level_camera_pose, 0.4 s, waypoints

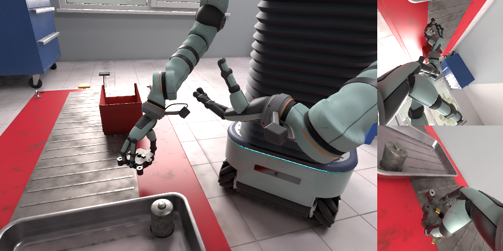R -112 377 528, 3 100 -1, -72 1 -69, 58, tips 12 8 105, 17 77 107, 3 79 105. L 42 125 413, -68 -62 40, 33 -74 -58, 81, tips 13 11 103, 18 -89 104, 3 -90 106. Camera 633, 2 46 89, 100 -3 0
R472594382503600499428501431058t500500500i500500500m500500500 L510531353432438540533426442081t500500500i500500500m500500500

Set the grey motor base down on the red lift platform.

R472604382501600500428501431044t500512500i500496500m501494500
